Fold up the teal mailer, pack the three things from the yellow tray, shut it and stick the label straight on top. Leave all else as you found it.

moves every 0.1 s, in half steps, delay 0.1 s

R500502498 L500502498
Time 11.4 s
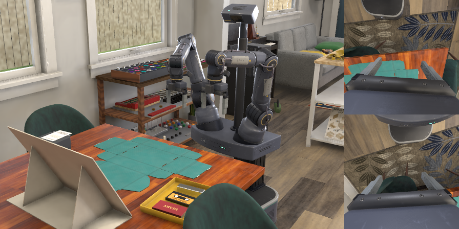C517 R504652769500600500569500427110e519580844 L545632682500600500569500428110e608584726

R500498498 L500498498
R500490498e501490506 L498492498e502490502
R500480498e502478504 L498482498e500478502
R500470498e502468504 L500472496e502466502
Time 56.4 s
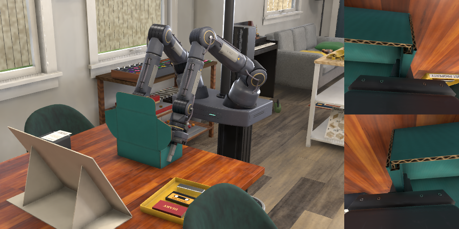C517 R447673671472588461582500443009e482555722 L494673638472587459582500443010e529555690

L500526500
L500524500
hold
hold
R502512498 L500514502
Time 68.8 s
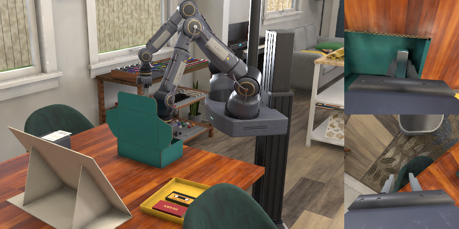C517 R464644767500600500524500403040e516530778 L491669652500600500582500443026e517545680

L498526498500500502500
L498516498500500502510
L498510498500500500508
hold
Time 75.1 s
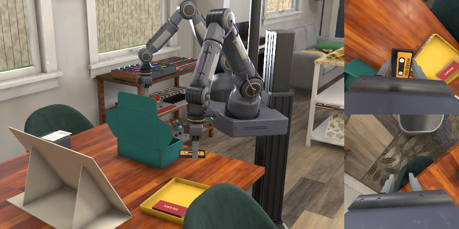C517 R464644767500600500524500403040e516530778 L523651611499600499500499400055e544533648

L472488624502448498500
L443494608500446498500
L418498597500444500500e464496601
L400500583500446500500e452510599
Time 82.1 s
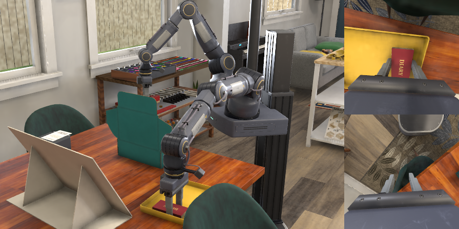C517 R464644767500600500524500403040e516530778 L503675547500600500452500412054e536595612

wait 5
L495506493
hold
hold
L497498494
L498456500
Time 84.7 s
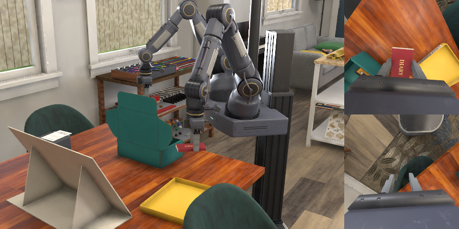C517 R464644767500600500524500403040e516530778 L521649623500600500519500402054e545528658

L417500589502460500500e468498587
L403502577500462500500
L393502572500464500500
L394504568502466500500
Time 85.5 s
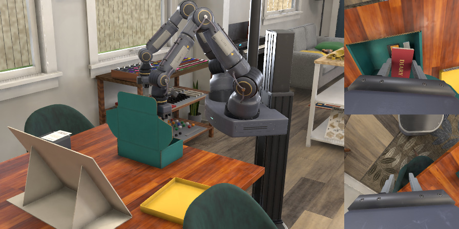C517 R464644767500600500524500403040e516530778 L483648658500600500567500426054e527536690

L409536554502472502500
L433548539500480502500
L466534518500488500500
L490514503
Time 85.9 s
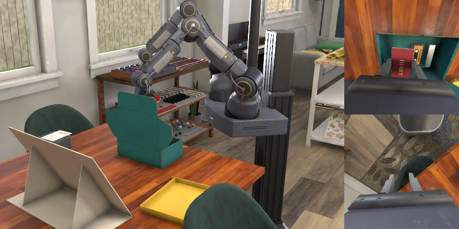C517 R464644767500600500524500403040e516530778 L465653670500600500581500441054e517547699

hold
hold
hold
hold
L498502498
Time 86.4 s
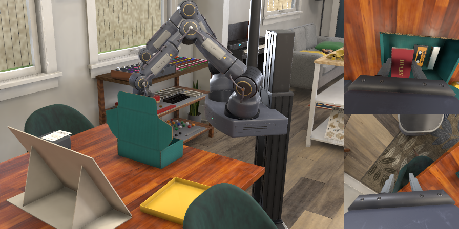C517 R464644767500600500524500403040e516530778 L464654671500600500582500443054e516549699

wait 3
L500538498e494512513
L500570498e481530512
L498588498e473540507
L496582498e475538503
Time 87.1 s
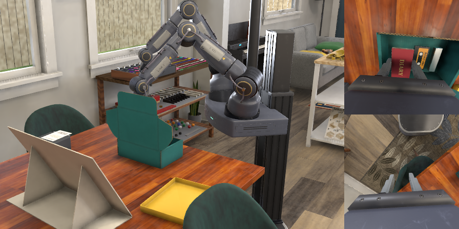C517 R464644767500600500524500403040e516530778 L465661671500600500582500443054e513552700

L498566498e483528504
L498544498e491516505
L498528498e497506508
L498518498500500500510e501502510
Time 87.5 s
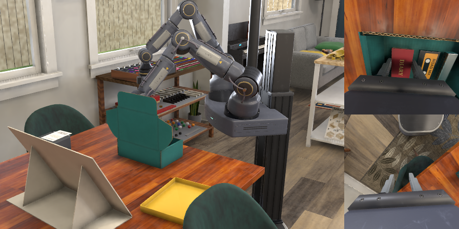C517 R464643767500600500524500403040e516530778 L464674671500600500582500443054e508560698

L500510498500500500508e505496511
Le507494511
hold
hold
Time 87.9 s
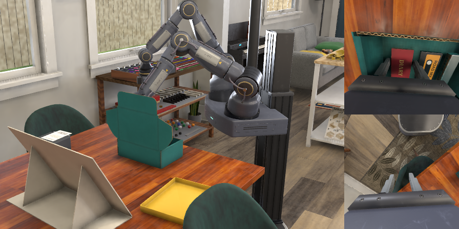C517 R464644767500600500524500403040e516530778 L464676671500600500582500443064e507561698

hold
hold
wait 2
R500500498500480500500 L498456500
R504496498500458500500 L500408502
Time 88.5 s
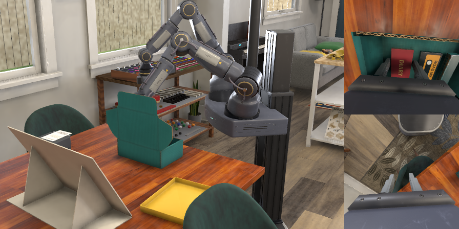C517 R464644767500600500524500403040e516530778 L464676671500600500582500443062e508561698

R506492501500448500500 L502380500
R504492500500448500500 L508390497502504500478e558428519
R504494498500448500500 L515420494502524500500
R504494498500448500500 L521452490500546498500
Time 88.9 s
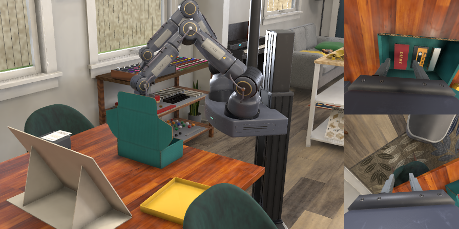C517 R465642768500600500555500416040e517529782 L465654671499600500581501442062e517548700

R502494498502450500500 L528472487500560498500
R502494500502450500500 L532480486500564500500
R504494498500448500500 L536484484500566500500
R504492500500448500500 L536482486500566500500
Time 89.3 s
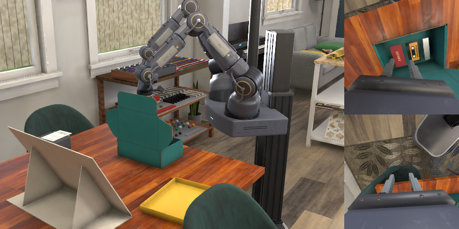C517 R466640768499600500582500442040e518528786 L471645669500600500553501415040e524539695

R504494500500448500500 L536482484500566498500
R504494498500448498500 L536482484498566498500
R504494498500448500500 L534484484500566500500e547466479
R504492500500450500500 L534482484500564500500
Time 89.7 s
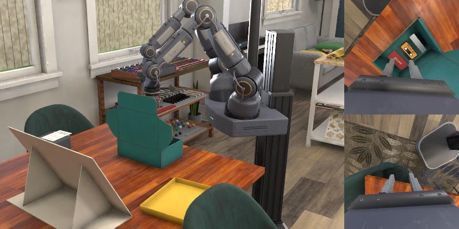C517 R467638768500600500597500477040e519528790 L479641666500600500508500400040e532532687

R506494501502448500500 L536482484500566500500
R504494498500452500500 L534484486500562498500
R500498498500470500500 L519492488500538498500
L505500494500514500500
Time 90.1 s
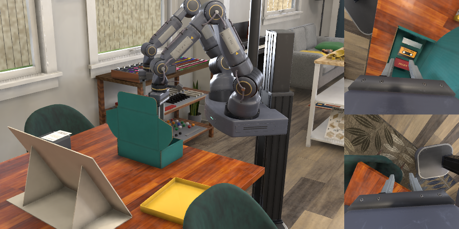C517 R469636769500600500599500513040e521528794 L487637663500600500462500408040e540526680

L498504498
hold
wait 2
R500502496
hold
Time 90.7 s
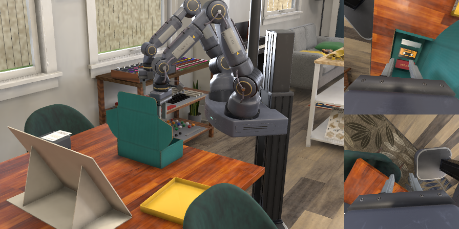C517 R468636769500600500598500518040e521528794 L488636663500600500456500410040e541526679

hold
R498502496
hold
hold
R498502498 B500499503
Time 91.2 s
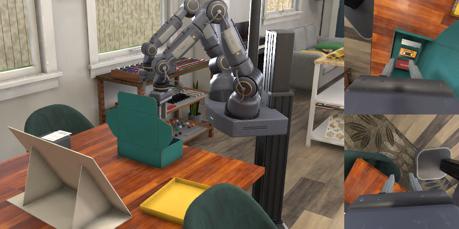C517 R469636769500600500598500517040e521528794 L488636663500600500456500410040e541526679

B500495510
B501490522
B502484534
B502479545
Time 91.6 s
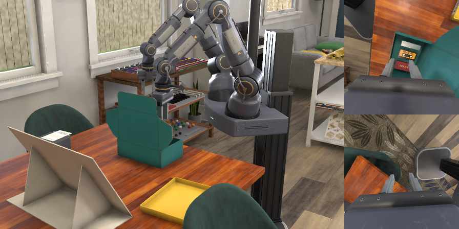C517 R467636766500600500598500522040e519528794 L490636662500600500460500408040e542526679

B502475554
B503471563
B504469569
B505466575
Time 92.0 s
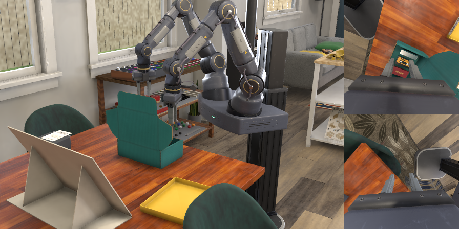C517 R461635756499600500593501538040e507528792 L502636657499600500476500403040e548526683

B506464579
B506463579
B505463582
B504464579
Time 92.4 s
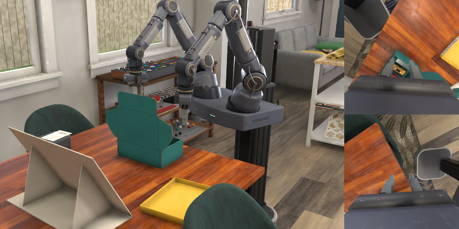C517 R453636741500600500582500558040e489529786 L515636654500600500499500400040e554526690

B504465576
B504469568
B504472563
B503476554
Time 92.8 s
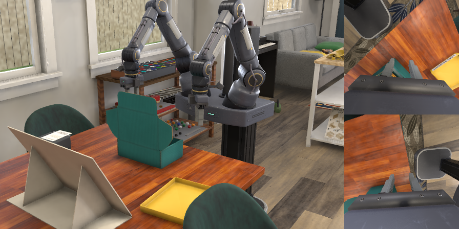C517 R450636726500600500567500574040e476528778 L529636654500600500520500402040e560526697

B502480543
B501484533
B501490521
B500496510
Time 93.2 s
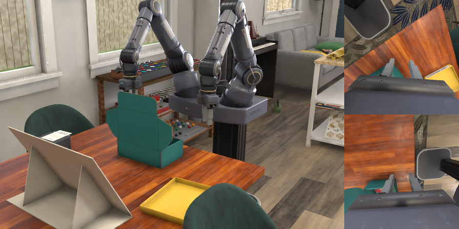C517 R450636717500600500558500581040e468528771 L537636655500600500531500405040e562526703

hold
hold
hold
hold
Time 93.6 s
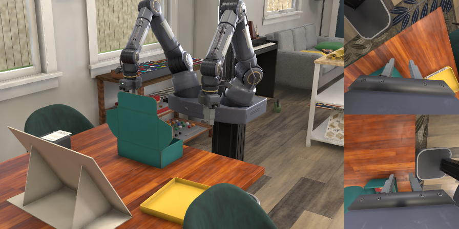C517 R450636716500600500558500582040e468528770 L538636655500600500532500405040e563526703

R475486475493500489500 L485486472503524512500
R453466454486500478500 L472468446503546525500
R440456443481500472500 L466458432505556531500
R442458441481498472500 L463460435505556531500
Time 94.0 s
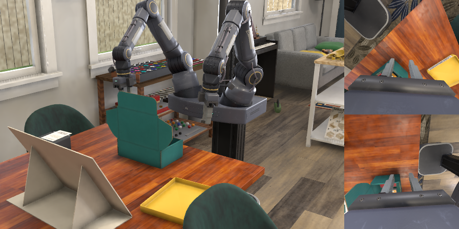C517 R444631711510599493558500582040e464530771 L534632648489599503512504401040e568527699

R440458443481498474500 L465460436504556533500
R440458441481500474500 L465460434504558533500
R443462435479500471500 L463462433504558533500
R448474428479500471500 L457470437505556531500
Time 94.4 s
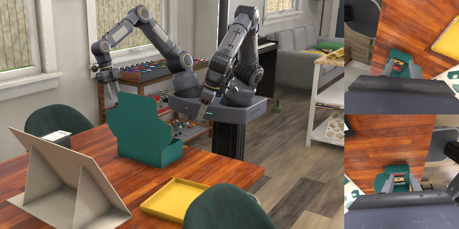C517 R432621699529594480557500582040e455538769 L527622635470594515469505405040e574532687

R459496421485500476500 L445488439505542529500e490546449
R468512412488500483500 L429502437505530525500
R480528409491500487500 L414524440508514519500
R487532416493500491500 L411536448508504515500
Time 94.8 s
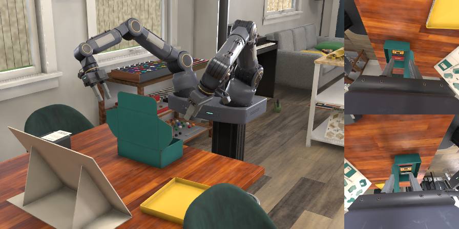C517 R425621683543585471556500583040e445553758 L515620623459587529443501418040e570546673

R492524443494500495500 L439530467505500511500
L476510485
R496500496498502500500
L498500496500498500500
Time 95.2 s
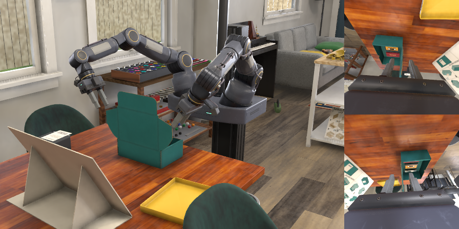C517 R424624674546583469556500583040e443564750 L505624618454583532443500418040e564559665

hold
R499510494 L495510493
R514534485 L481534504
R529558475 L468558514
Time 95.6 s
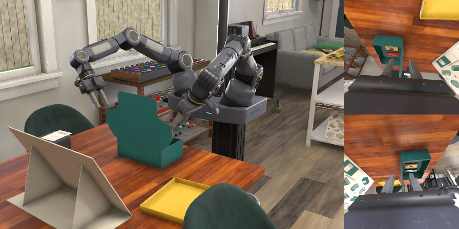C517 R424625674546583468557500582040e443564750 L504625618454583532443500418040e564559665

R533564472 L464564518
R525550477 L472550513
R514530485 L483530506
R503516492500500500460 L492514501500500500460
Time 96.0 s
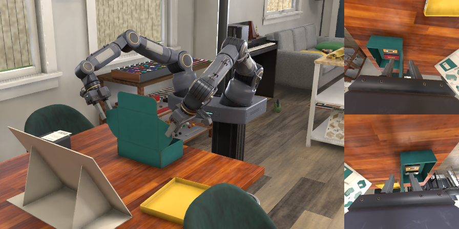C517 R431637669546583468557500582040e443566748 L498636623454583532443500418040e561562665

hold
R496504496 L496504496
hold
hold
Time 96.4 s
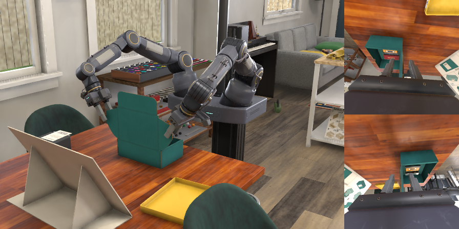C517 R431637669546583468557500582038e443566747 L498637623454583532443500418035e560563665

hold
L498504496
hold
hold
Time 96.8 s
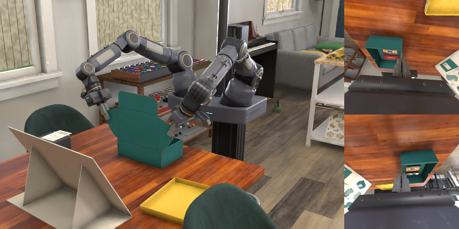C517 R431637669546583468557500582002e443566747 L498637623454583532443500418002e560563665

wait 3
R494504497
hold
hold
R501504506498520502500 L503504506498482502500
R510504515494540503500 L510504517493460505500
R521506525489556505500 L515506530491444509500e554390558
R525508525487564505500 L512508534493436511500e555400565
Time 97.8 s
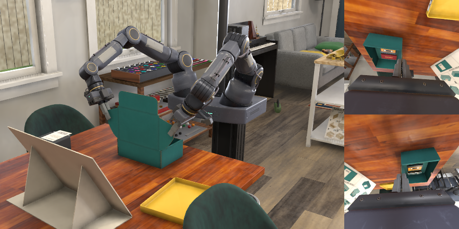C517 R433637670540583460567503574002e444559753 L499637625449583523455497411002e564555668

R532510522486568502500 L510510537494432513500
R534512520486568500500 L508512539494432513500
R529510513490552499500 L505512531497448510500
R519510506492536499500 L500510520499464508500
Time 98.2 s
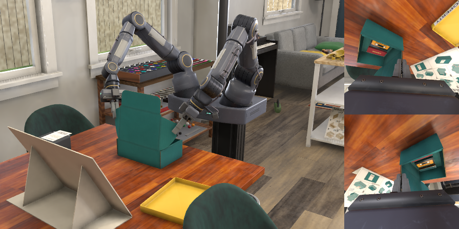C517 R439638676513578438593511534002e449544766 L502638633438578491502489401002e573540678

R514510500494528499500 L497510512499474508500
R514510500494526497500 L497510510499476506500
R514510502494524497500 L497512512499476506500
R516510500494528497500 L496514516501472506500
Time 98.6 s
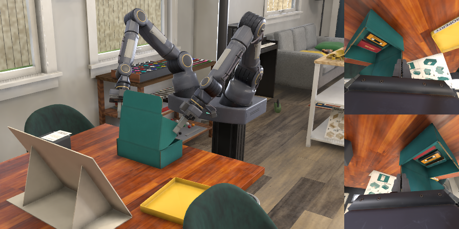C517 R442639677498574432599512510002e450542768 L502639637438574474525488404002e580539677

R518510498492532497500 L496514516501468506500
R520512498492536497500e491504509 L494514517501466508500
R520512498491538495500 L492514517501462512500
R523514497487546494500 L488516521500452516500
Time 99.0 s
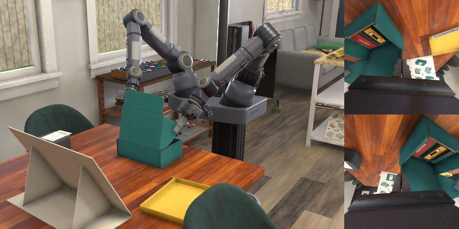C517 R446641678482569430598511486002e448544768 L501640640441570459548489413002e593551666

R527516493483554492500 L481518524500444520500
R527518493481554494500 L481520522499446522500
R523520495478544497500 L484522518495456524500
R514526502475526505500 L492528513485474522500
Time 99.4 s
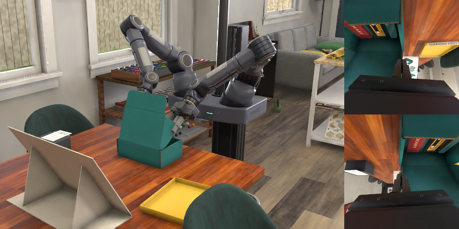C517 R452643678459561432587503450002e446551759 L499642646451561438577497436002e586563659

R509532507472510515500 L501534510477490522500e466566478
R505536509472502519500 L505536509471498521500e472574479
R505536509471500521500 L505536507471498521500
R503534506472500519500 L503536506472498519500
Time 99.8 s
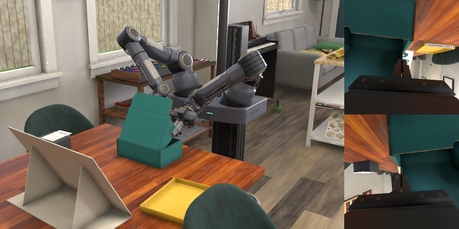C517 R455648679447542426581498441002e443565749 L499648649450542424584502445002e577577654

R504532504474500517500 L502532504474500517500
R502522502485500510500 L502522502484500512500
L500512500
R498506498500500500500 L498506500500498500500
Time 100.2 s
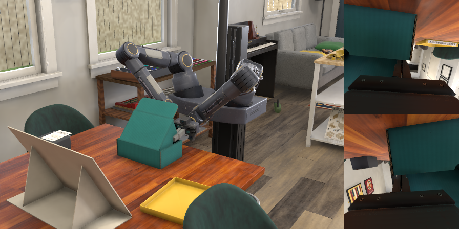C517 R456653680443521420581498442002e443581740 L500653650445521419583503445002e571591653

hold
hold
R498504498
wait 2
L496506500
hold
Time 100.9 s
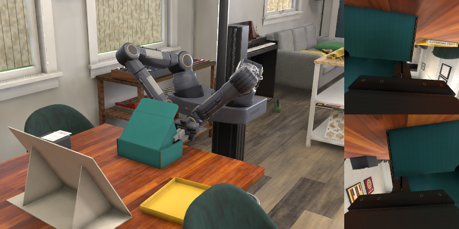C517 R456653680443520420581498442002e443581740 L500653651446520418584503445002e570591653

hold
hold
L498504498500500500500
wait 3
L498504498500500500512
hold
hold
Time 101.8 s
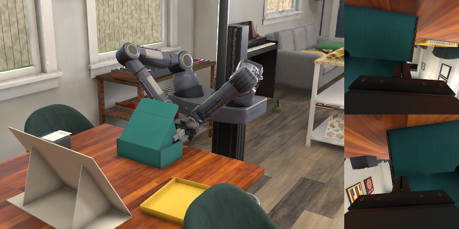C517 R456653680443520420581498442002e443581740 L500653651446520418584503445002e570591653

hold
hold
hold
Le492488503
L498504500500500498500e468460512
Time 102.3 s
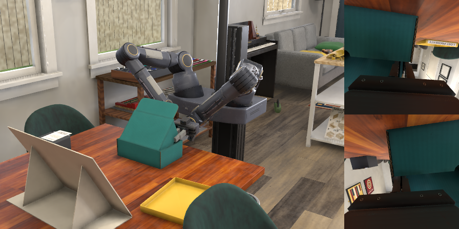C517 R456653680443520420581498442002e443581740 L500653651446520418584503445014e570592653

Le447442524
Le436434533
Le435438539
Le432440547
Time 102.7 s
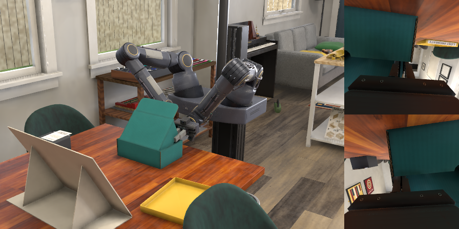C517 R456653680443520420581498442002e443581740 L500653651446520418583502445014e560582657

Le434444551
L498502498e437450555
Le437454559
L498504498e436460565
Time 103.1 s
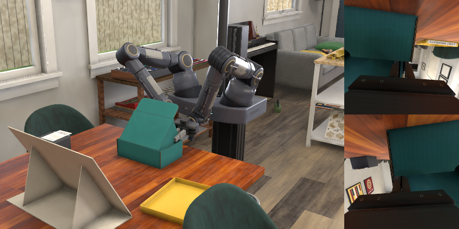C517 R456653680443520420581498442002e443581740 L500653651446520418584502445014e547572667

L512496517500500500540e442462566
L538484553500502498540e460466554
L550468560500510486540
L541456533500524466540
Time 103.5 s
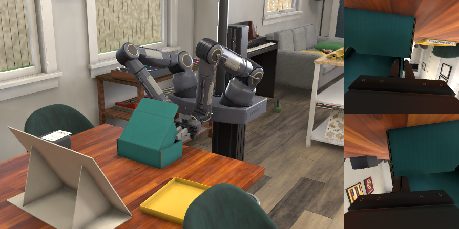C517 R456653680443520420581498442002e443581740 L503651656445521419583502444014e536566679

L528450503500536450540
L525446493498542443531
L525446491498542443500
L523444491498542443500
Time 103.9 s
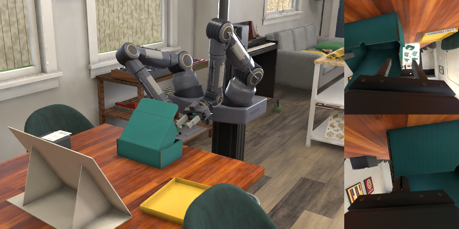C517 R456653680443520420581498442002e443581740 L511641660437538432565478427064e550542687

L519444492498542443500
L513448493498540443500
L500454496500540444500
L486458500500540444500
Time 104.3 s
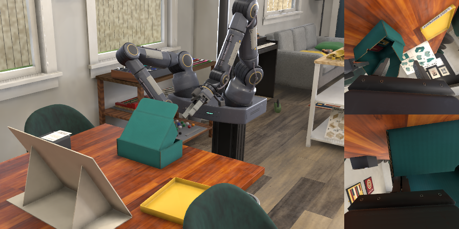C517 R456653680443520420581498442002e443581740 L515628658440562449528457414066e577523703

L471462503500542444500
L461464506500542444500
L455470507498540443500
L449474506496540443500
